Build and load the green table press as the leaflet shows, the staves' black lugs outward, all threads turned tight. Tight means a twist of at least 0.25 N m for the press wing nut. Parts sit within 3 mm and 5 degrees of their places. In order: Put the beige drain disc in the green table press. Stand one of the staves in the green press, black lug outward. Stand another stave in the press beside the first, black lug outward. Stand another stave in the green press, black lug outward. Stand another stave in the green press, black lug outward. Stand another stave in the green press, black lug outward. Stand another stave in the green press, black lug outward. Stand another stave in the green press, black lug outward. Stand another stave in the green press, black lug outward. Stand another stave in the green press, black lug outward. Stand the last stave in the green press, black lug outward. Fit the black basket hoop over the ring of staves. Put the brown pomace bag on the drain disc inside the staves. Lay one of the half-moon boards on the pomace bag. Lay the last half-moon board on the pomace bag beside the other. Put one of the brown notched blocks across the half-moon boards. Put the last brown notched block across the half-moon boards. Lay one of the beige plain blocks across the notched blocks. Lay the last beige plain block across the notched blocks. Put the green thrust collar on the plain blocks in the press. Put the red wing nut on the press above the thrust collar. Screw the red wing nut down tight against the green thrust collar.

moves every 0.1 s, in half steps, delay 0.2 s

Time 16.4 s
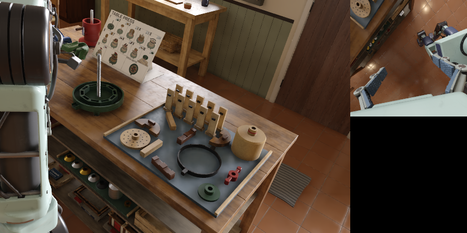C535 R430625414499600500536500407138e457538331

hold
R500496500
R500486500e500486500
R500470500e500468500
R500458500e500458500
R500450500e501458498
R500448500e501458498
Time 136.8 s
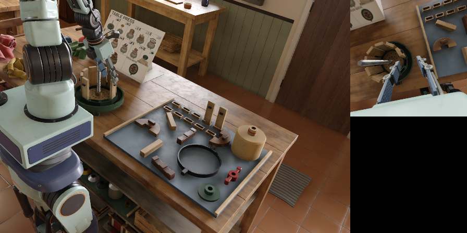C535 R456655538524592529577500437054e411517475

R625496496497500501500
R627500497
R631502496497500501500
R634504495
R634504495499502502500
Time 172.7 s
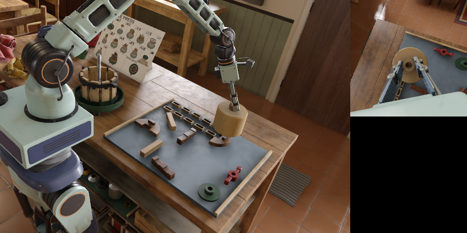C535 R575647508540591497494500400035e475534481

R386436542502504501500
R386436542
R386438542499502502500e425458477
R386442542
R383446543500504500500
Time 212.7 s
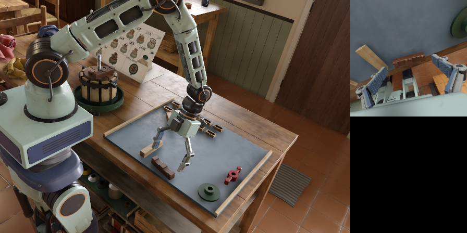C535 R519692457473594477565500424134e498547462

R496514498
hold
hold
R500500500502502501460
R500500500502502501460
R500500500500500500460
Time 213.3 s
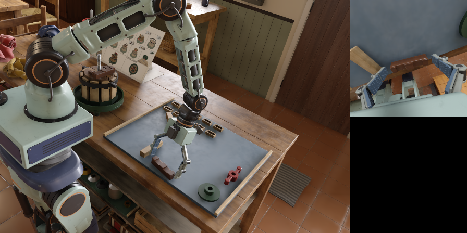C535 R518698456474594477565500424134e501552463

R500500500500500500460
R500500500500500500460
R500500500500500500490
R500500500500500500490
R500500500500500500490
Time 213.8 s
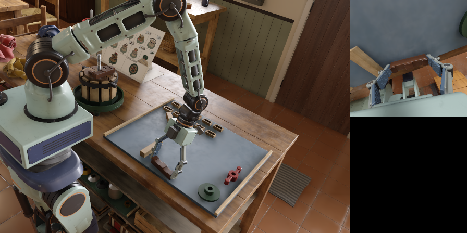C535 R518698456473594478565501424109e501552462

hold
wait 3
R499470502
R492442507500496500500
R464430532500484500500
R431432559500472500500
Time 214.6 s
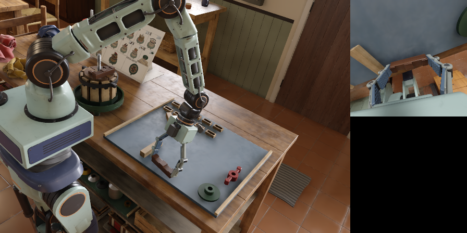C535 R518694456474594478565501424109e500550462

R415434575497464501500
R410436577497462501500
R409438579499462502500
R409438579499462502500
R411440578499462502500
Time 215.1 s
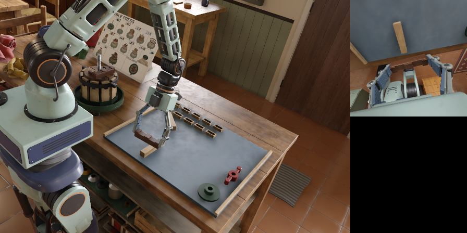C535 R498676473482594471584500446109e481532470

R411438580499462502500
R410438582499462502500
R411440580499462502500
R412440581501462503500
R412440581501462503500
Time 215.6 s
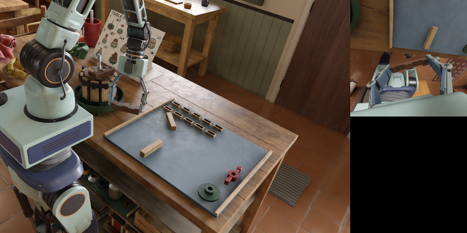C535 R473659495494594466598499480109e458521473

R411440580499462502500
R411440580500464500500
R412438583500462500500
R412440583499462502500
R412442581499464502500
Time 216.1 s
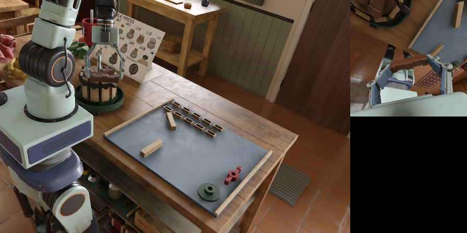C535 R449642517506594466599499516109e444517474

R412442583500462500500
R411444585500460500500
R414456588502462501500
R427492588502464501500
R450532585500468500500
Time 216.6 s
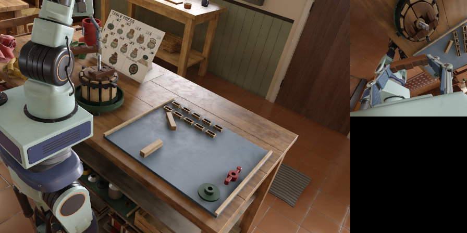C535 R424626539518594470586500551109e436520483

R501570575500474500500e504558572
R551590567502480501500
R579588563503478503500
R581578559502476501500
R552570539503484499500
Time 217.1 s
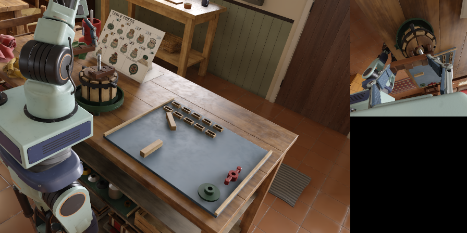C535 R424641560525594476569500573109e435536504

R524564515
R510538502
R504514500
hold
hold
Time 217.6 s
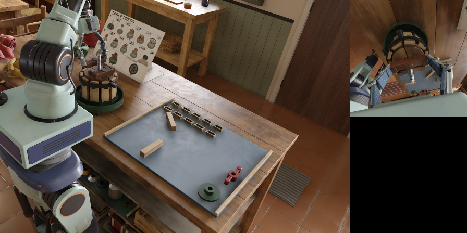C535 R431654566527594479563499577109e437543509

hold
hold
R495510502499500502500
R492522503497500503500
R492528503
R497524501
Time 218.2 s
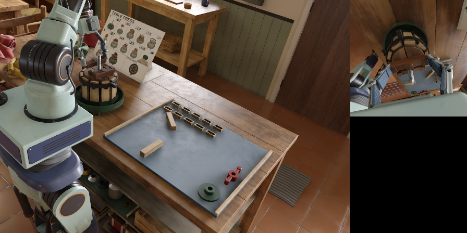C535 R430654566527594479564500577109e437543509

R500514500
hold
hold
hold
R502500496
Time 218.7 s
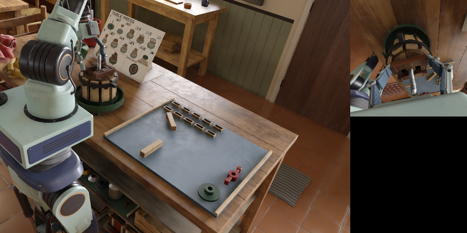C535 R430660566526594477564501577109e437546512

R502502496
R502506496
R501508498
R500506500
hold
R499504502502500501500
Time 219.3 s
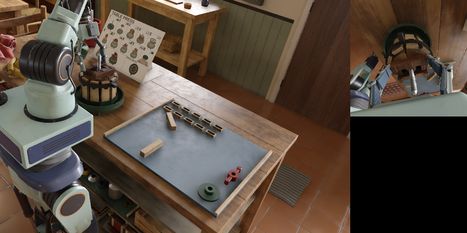C535 R430660565526594477564501577109e437546512

hold
hold
R499504502502500501513
hold
hold
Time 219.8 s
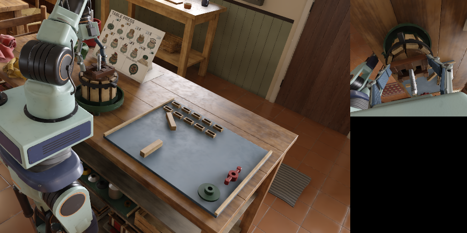C535 R430660565526594477564501577109e437546512

hold
R500494500
R494472504
R487448509
R486438511
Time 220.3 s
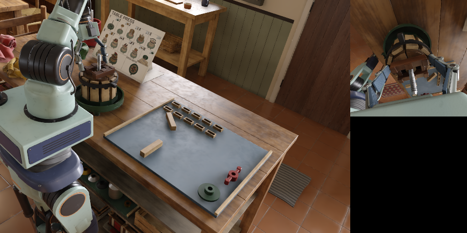C535 R430660565525594478564501577122e438546511

R487444509
R493466506
R497490501
hold
hold
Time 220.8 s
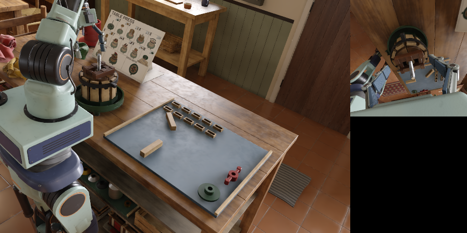C535 R427647568525594478563501577122e436542508

R522502481502516501512
R544502461504536502500
R568504443505552504500
R579506433506560505500
R590506424508568506500
R590506424511568505500e555460437
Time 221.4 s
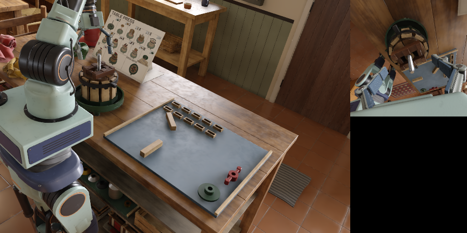C535 R435648561519595475579500561134e441537504

R591512432510568502500
R592520439508568502500
R595528447509566500500
R596534454510566498500
R601542463510566498500
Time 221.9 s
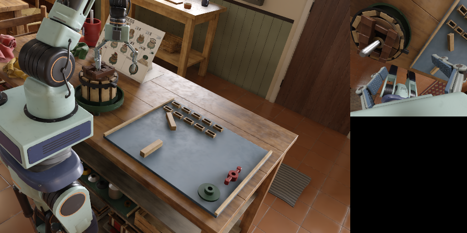C535 R460651542500598478600500501134e454528488

R606550469509566495500
R607558478508564493500
R608564486508564493500
R607568492508562493500
R608570494507560490500
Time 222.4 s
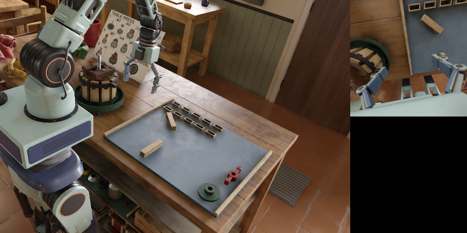C535 R488663533493599489582500442134e466531484

R607570496507558490500
R603566496505556489500
R583554496504546491500
R558538498503534493500
R528518502502516495500
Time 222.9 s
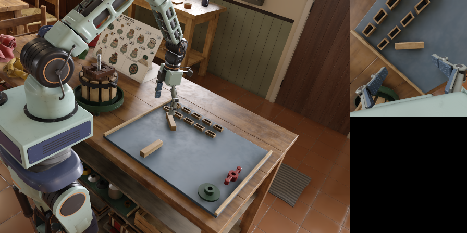C535 R519683531497600498533499406134e482548490

hold
R499500502
hold
R501504503
R501528507
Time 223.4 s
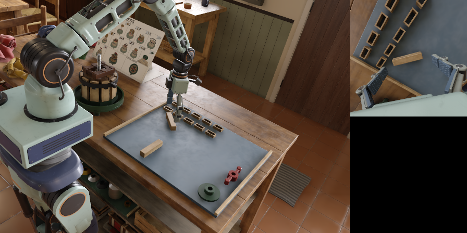C535 R524687531499600499523499403134e483550491

R502552510500502500500
R501556507
R501544503501502498500
R500524500
R500508500
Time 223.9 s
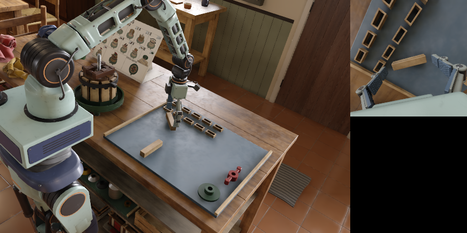C535 R525697532499600499522499402134e485558495

hold
R500500500500500500460
R500498500500500500460
R500500500500500500460
R500500500500500500460
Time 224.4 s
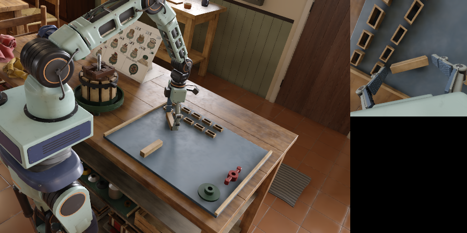C535 R525699532500600499521499402133e486559495

R500500500500500500460
R500500500500500500490
R500500500500500500490
R500500500500500500490
hold
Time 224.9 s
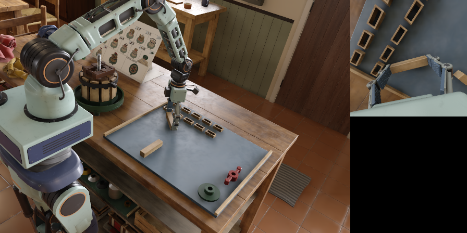C535 R525699532500600499521499402109e486559495

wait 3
R499470502
R492438503500498500500
R464414512500490500500
R433406526500484500500
R414400535498480499500
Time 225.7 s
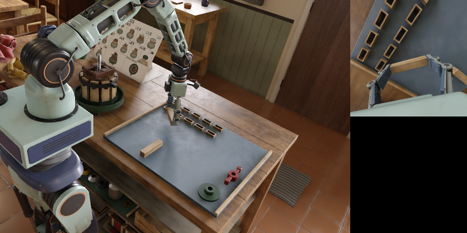C535 R523690533500600500523500403109e484554493

R406402536497480501500
R404404537499478502500
R403408539499478502500
R398418539497476501500
R392428543497476501500
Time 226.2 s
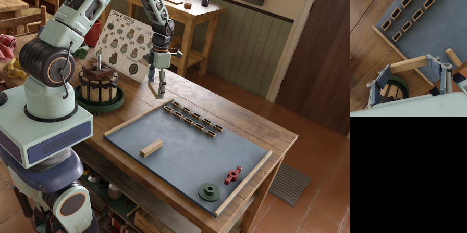C535 R500664542501600500541500409109e466534489

R384438548499474502500
R381450549499472502500e459482494
R376462551499472502500
R375472553499472502500
R378488550501472503500
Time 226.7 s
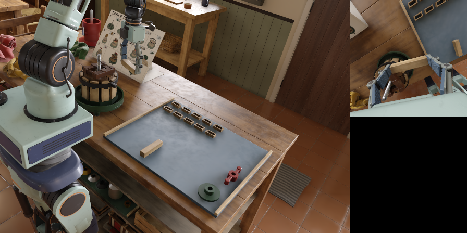C535 R469646554500600499562499421109e450524486

R384506546502472501500
R424532531502482501500
R464550516501492503500
R491538505501498503500
hold
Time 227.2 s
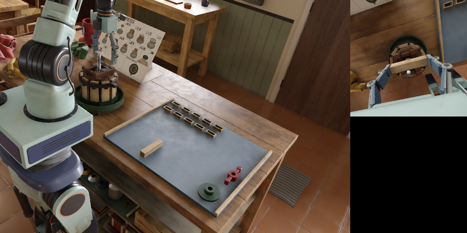C535 R441648565500600499577499436109e440527492

hold
hold
R503506503
R504510506
R502510505
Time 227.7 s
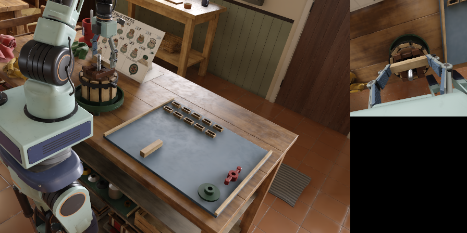C535 R441652565500600500577500437109e441528494

R501510503
R500512500
R500514500
hold
hold
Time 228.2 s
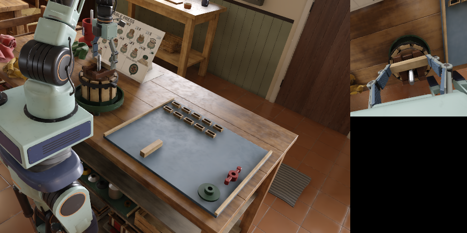C535 R441654566500600500577500437109e441530496

R501502498
R501492498
R501492498
R498494499
hold
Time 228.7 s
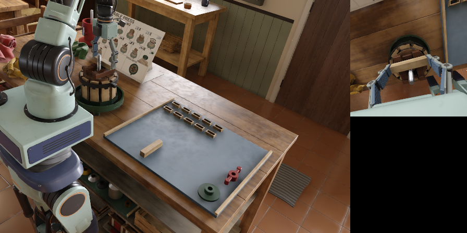C535 R442653566500600500577500437109e441530496

hold
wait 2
R499502502
R499506502
R500512500
R500514500
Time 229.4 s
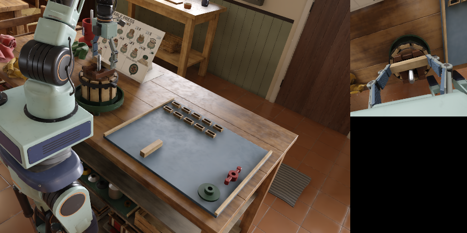C535 R441653566500600500577500437109e441529496

R500510500502500501500
hold
hold
R500504500500500500513
hold
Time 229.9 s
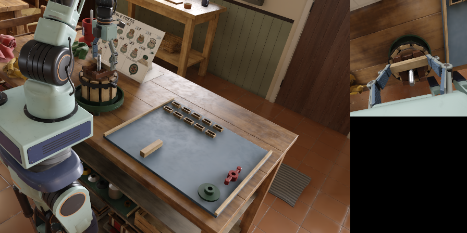C535 R441655566500600500577500437109e441530497

hold
hold
R500494500
R500470500
R500444500
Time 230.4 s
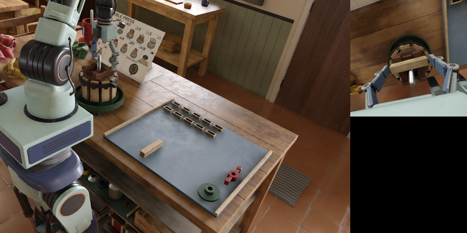C535 R441656566500600500577500437122e441530497

R500432500
R499440497
R500466500
hold
hold
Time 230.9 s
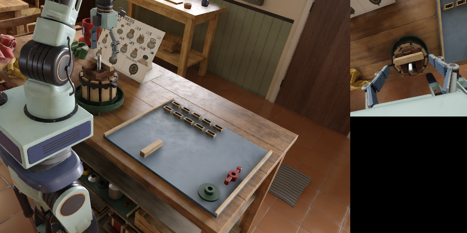C535 R441642566500600500577501437122e440525491

hold
R524502480497514503512
R552502458493528506500
R578502439491542511500
R592504428489552515500
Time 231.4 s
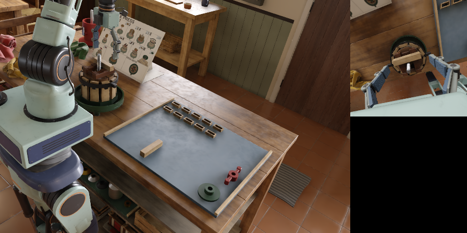C535 R445642563498600498573500431127e440525490

R598510421488554517500
R597516417490554517500
R593522413493554516500
R584530413494552517500
R577540408496550518500
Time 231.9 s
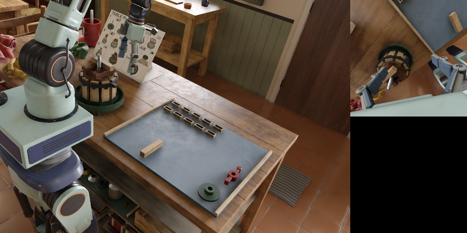C535 R472645541480598495528500404134e454523481

R573548408497548516500
R566556405500546515500
R556562407500542513500
R550568406500540513500
R547572407501538512500
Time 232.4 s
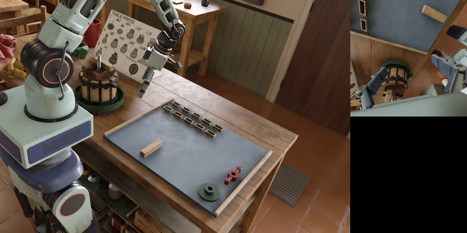C535 R491658516465593506484500401134e471527474

R543572410504536511500
R542572407504538511500e579544444
R544572408505538509500
R543570412507534510500
R533558427506528507500
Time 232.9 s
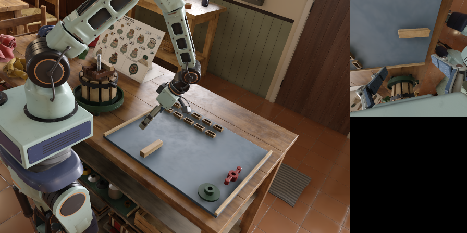C535 R502676493460589521453499412134e487536464

R523540449503522503500
R512520475
R506506492500502500500
hold
R500500500
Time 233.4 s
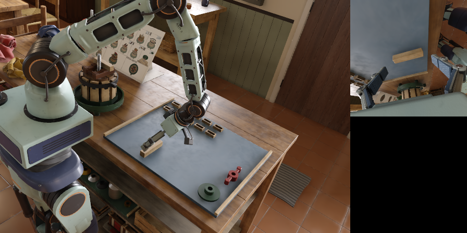C535 R509688479460586532437499423134e501547451

R497504501
R493524506498502499500
R489546510
R485548513
R487538509
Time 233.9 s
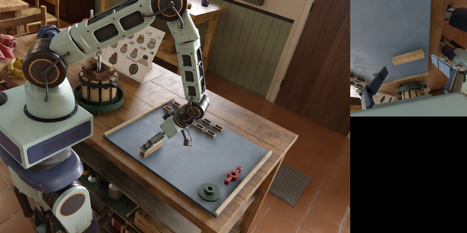C535 R508691479461586532436499423134e501548451

R493520506
R497506503
hold
R500498500501500498460
R500500500501500498460
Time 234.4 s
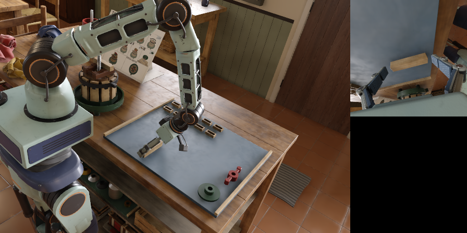C535 R506698481461586531436499423134e505554452

R500500500500500500460
R500500500500500500460
R501500498500500500460
R501500498500500500490
R500500500500500500490
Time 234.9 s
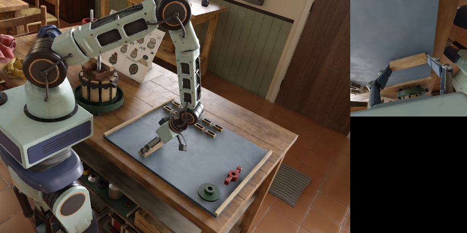C535 R506698481461586532436499423109e505554452

R500500500500500500490
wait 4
R499474502
R494446504498498499500
R469424514498484499500
R438416529499470502500
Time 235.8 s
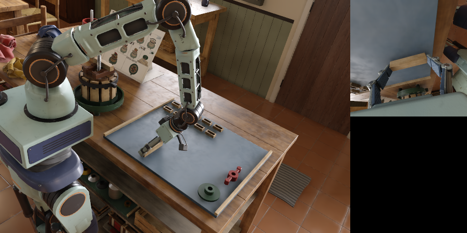C535 R506696481461586532436499423109e504552452

R421414539499462502500
R413414541501458503500
R415416542501456503500
R415418542498454504500
R413420550498452504500
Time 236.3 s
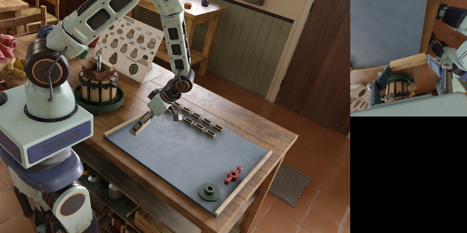C535 R488671490454587519462500408109e482530461

R412424557499452502500
R417434566499452502500
R419442577501450503500
R423454586501450503500
R428464595499452502500
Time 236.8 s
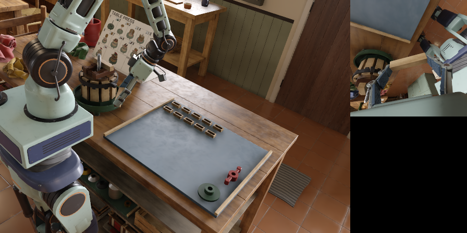C535 R467653503450587498501499400109e465521466

R432476601499452502500
R435484609501450503500
R439490613501452503500
R442494612502454501500
R444504608502456501500
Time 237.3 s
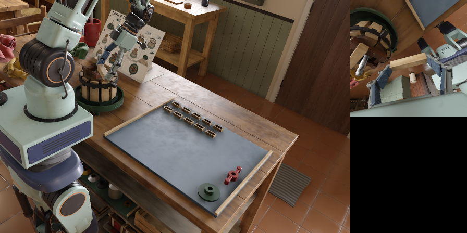C535 R445643533457586472551498414109e458529488

R451516598502460501500
R468536565502474501500
R488548527504490502500
R498534505504498502500
hold
